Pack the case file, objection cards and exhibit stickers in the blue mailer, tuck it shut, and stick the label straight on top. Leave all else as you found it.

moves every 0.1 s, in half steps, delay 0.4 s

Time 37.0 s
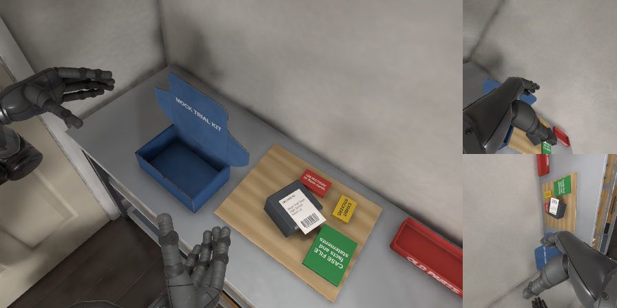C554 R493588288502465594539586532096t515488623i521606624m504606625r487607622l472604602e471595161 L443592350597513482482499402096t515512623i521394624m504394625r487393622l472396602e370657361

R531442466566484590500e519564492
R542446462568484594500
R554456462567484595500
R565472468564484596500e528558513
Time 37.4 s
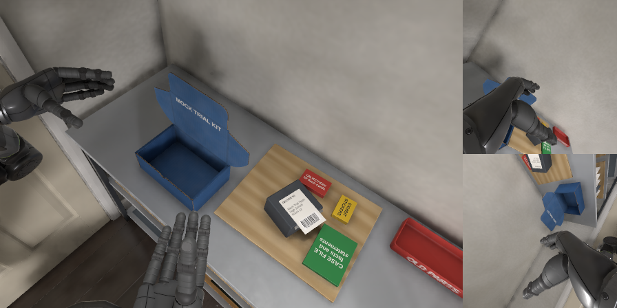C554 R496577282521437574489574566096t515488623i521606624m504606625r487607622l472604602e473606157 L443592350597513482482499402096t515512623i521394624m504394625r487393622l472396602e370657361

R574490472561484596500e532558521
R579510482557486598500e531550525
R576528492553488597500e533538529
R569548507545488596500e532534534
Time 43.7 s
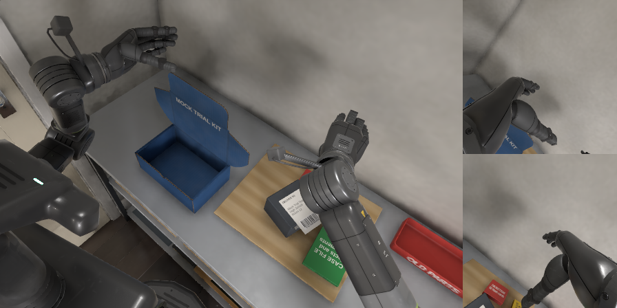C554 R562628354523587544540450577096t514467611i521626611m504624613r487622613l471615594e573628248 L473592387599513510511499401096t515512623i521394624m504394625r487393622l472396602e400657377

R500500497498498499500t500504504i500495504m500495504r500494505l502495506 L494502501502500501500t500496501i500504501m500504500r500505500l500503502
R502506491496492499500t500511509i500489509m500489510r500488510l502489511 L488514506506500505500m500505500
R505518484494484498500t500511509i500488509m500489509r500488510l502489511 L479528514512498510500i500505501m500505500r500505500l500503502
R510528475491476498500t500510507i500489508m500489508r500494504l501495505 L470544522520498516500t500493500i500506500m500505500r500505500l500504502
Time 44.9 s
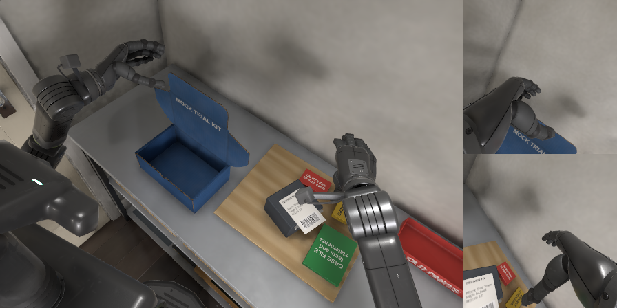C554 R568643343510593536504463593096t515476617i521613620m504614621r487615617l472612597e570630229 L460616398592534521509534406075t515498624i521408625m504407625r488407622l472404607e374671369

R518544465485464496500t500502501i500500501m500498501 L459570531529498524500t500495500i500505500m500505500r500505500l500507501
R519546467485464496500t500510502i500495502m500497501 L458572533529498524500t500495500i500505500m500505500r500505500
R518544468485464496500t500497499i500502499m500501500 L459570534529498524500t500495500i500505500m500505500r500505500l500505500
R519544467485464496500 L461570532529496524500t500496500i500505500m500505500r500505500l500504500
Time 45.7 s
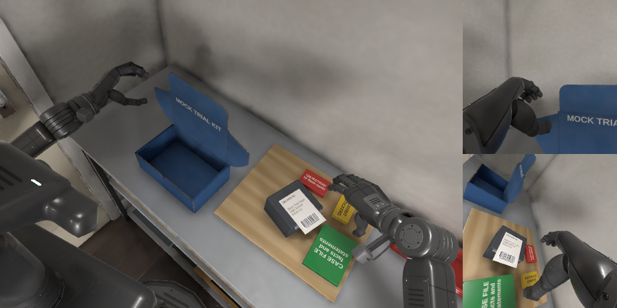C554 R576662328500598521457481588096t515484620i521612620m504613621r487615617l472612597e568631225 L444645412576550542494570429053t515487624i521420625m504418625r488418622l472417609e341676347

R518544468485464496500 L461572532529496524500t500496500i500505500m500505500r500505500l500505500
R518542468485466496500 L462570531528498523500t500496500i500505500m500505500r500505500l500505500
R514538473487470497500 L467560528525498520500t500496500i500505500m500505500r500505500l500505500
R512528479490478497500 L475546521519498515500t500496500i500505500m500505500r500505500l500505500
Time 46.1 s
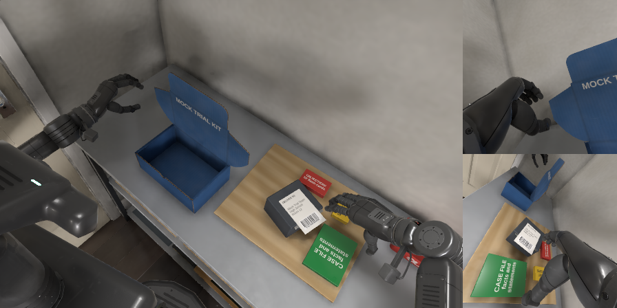C554 R581673320498599510432491572096t515480618i521614620m504614621r487615617l472612597e570632230 L434663420564552556479582447041t515482624i521427625m504425625r488425622l472423609e336678338

R507516485494486498500 L484530513511498509500t500496500i500505500m500505500r500505500l500505500
R502506494 L491512505t500496500i500505500m500505500r500505500l500505500
L497500500502500501500t500496500i500505500m500505500r500505500l500505500
Lt500496500i500505500m500505500r500505500l500505500
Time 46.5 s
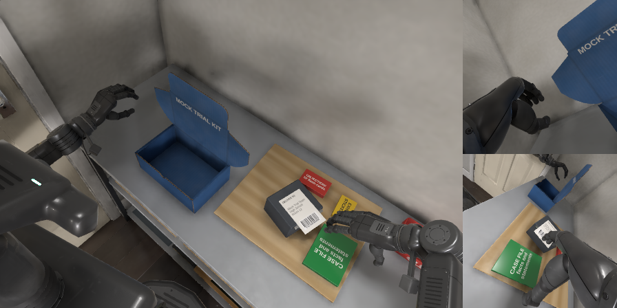C554 R584680315499600502419498559096t515480618i521614620m504614621r487615617l472612597e571634235 L428674425557550565469586460031t515478624i521432625m504431625r488431622l472428609e337684332

Lt499496500i500505500m500505500r500505500l500506500
Lt499495500i500506500m500505500r500505500l500506500
Lt500495500i500506500m500505500r500505500l501506500
R500498500 L497498500t500495500i500506500m500505500r500505500l501506500
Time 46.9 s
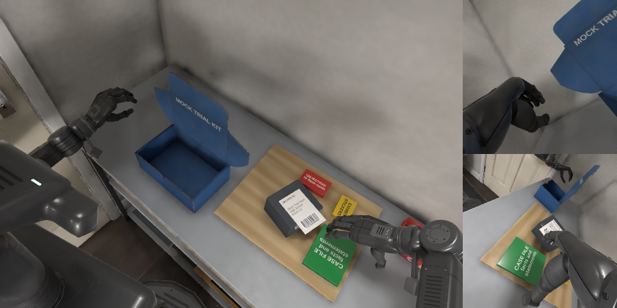C554 R584681314499600501418498557096t515480618i521614620m504614621r487615617l472612597e571635236 L427675426556550566468587462019t516473624i521439626m504438625r488438622l472435609e337684331

Lt500495500i500506500m500505500r500505500l500506500
L497498500t500495500m500505500r500505500l500505500
Lt500495500m500505500r500505500
Lt500495500r500503500
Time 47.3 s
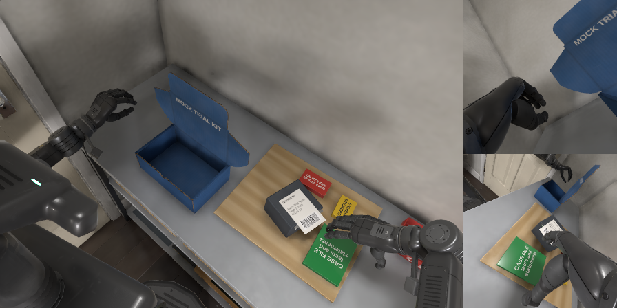C554 R584681314499600501418498557096t515480618i521614620m504614621r487615617l472612597e571635236 L427675426556550566468587462008t515468624i521445626m504443625r488443622l473442609e337684331

R499500502 Lt500495500
R493510505
R487526510 Lt501491497i500505498m500503499
R476548517498498499500 Lt502481492i499511495m500505497
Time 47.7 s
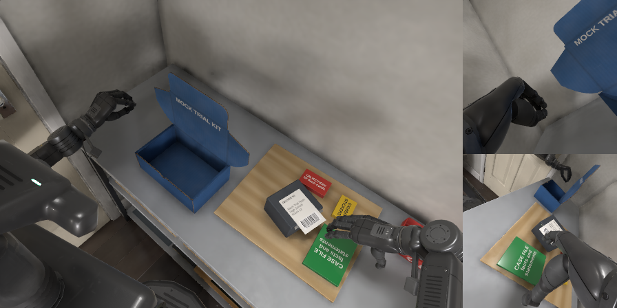C554 R584681314499600501418498557096t515480618i521614620m504614621r487615617l472612597e571635236 L427675426556550566468587462000t515461625i521449626m504449626r488449622l472447609e337684331

R470566522e501508511 Lt503474488i499515493m500507496
R473572517 Lt503480491i499512494m500505497
R484568510 Lt501491496i498507497m500502499
R487566507r498504498l499499501 Lt500505501i496499500m501499500
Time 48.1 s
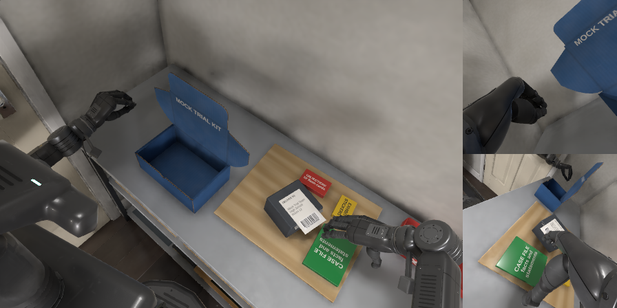C554 R581689317499600500417499556096t515480618i521614619m504614621r487615617l472612597e571636237 L427675426556550566468587462000t515457623i521449626m504451625r488449622l472447609e337684331

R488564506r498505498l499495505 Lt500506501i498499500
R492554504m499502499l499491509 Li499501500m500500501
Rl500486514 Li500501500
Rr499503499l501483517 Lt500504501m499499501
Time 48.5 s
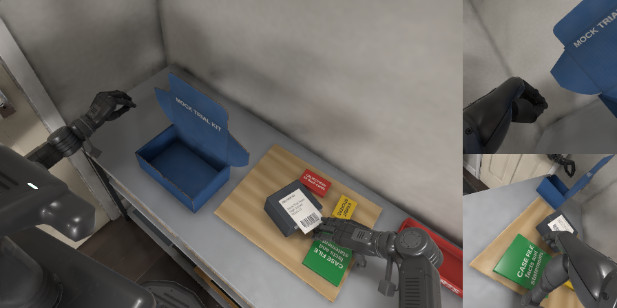C554 R579697318497600507418494557096t515480618i521614619m504613621r488612618l471622587e571638236 L427674425556549566468587462000t514452621i522450625m504451625r488449622l472447609e337684331

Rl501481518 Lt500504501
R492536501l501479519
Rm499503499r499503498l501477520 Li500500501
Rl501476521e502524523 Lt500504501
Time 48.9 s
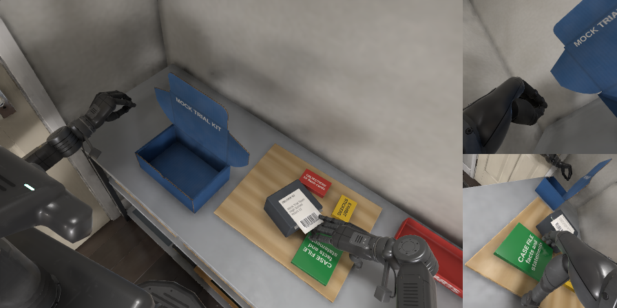C554 R579699319496599512418490557096t515480618i521614619m504614621r488615617l470626582e571639236 L427675425556550566468587462000t513454621i522450625m503451625r488449622l472447609e337684332

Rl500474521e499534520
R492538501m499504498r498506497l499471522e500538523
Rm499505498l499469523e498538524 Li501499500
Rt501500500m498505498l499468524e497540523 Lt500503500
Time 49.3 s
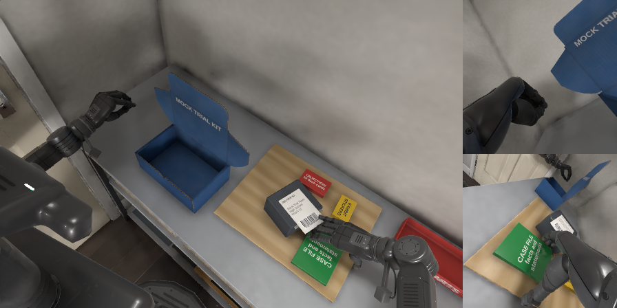C554 R579699319496599513418489556096t515480618i521614619m505613621r488612618l471625583e571640236 L426675425556550566468587462000t513455621i522450626m503451625r488449622l472447609e337684332

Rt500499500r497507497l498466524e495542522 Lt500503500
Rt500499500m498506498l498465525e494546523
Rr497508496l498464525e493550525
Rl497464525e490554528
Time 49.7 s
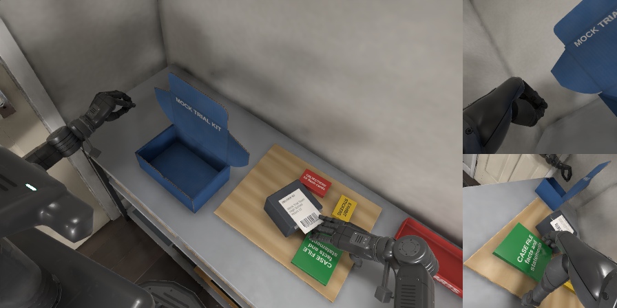C554 R579699319496599513418489556096t515480618i521614619m504613621r488613618l470625584e570645236 L426674425556550566468587462000t512457621i523452625m503449626r488449622l472447609e337684332

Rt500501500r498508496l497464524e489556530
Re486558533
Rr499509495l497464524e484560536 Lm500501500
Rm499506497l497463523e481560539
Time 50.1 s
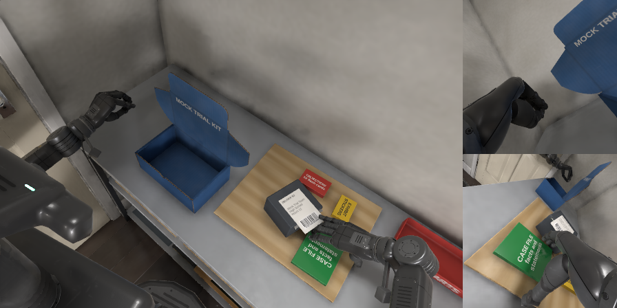C554 R579699319496599513417489555096t515479618i521614619m503614621r487613618l468624584e568653236 L426675425556550566468587462000t512458621i522453625m503449626r488449622l472447609e337684332

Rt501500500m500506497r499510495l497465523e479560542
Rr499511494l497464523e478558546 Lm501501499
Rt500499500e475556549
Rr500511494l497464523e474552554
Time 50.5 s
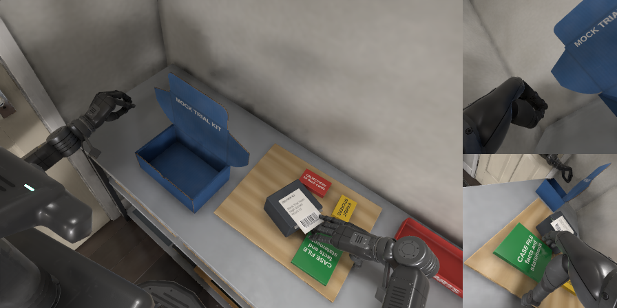C554 R579699319496599514417489555096t515480618i521614619m503613621r487612618l467624585e565664239 L426675425556550566468587462000t512458621i522453625m503450626r488449622l472447609e337684332

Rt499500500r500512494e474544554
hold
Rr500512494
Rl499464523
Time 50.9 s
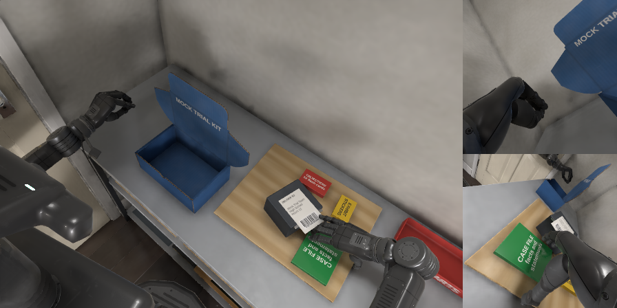C554 R579699319496599514417489555096t515479618i521614619m503615621r487613618l466624585e559676246 L426675425556550566468587462000t512458621i522453625m504450625r488449622l472447609e337684332

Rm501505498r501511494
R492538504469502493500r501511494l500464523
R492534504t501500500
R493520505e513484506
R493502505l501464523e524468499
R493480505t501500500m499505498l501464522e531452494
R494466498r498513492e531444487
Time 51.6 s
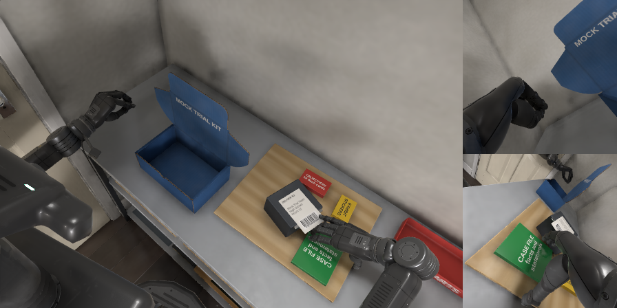C554 R579699319496599514417489555096t515480618i521614619m504615620r488615617l466624585e557679249 L426675425556550566468587462000t512458621i522453625m504450625r488449622l472447609e337684332

R491466485r497516491e526448472
R488478470t499500500m497508497l502475511e517456457 Li500496501
R487500461491504498500m499502499r497509495l505505499e507466447
R493518464494504498500m500497501r499493504l505517493
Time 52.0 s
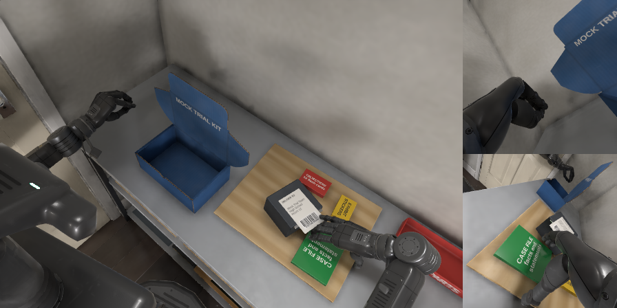C554 R579695318497600508417494555096t516480618i521614619m506612622r491610619l465614595e562671245 L427675426556550566468587462000t512458621i522453625m504450625r488449622l472447609e337684332

R498530477m501495502r500489506l504521490
R501528493l502513492
R500516500m500498501r501495503l500507495
Rl500503498
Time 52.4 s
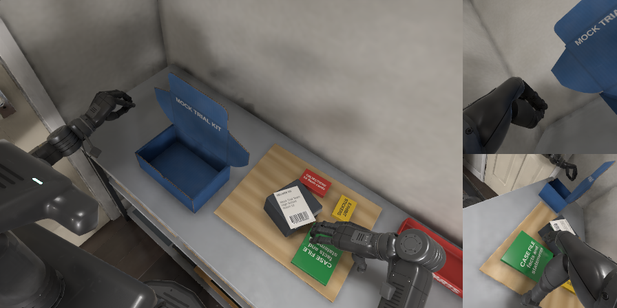C554 R577693311499600501418499557096t515480619i521614619m504618619r487625611l470597605e564664235 L426675426556550566468587462000t512458621i522453625m504450625r488449622l472447609e337684332

hold
hold
R500512500
R500524500502500501500
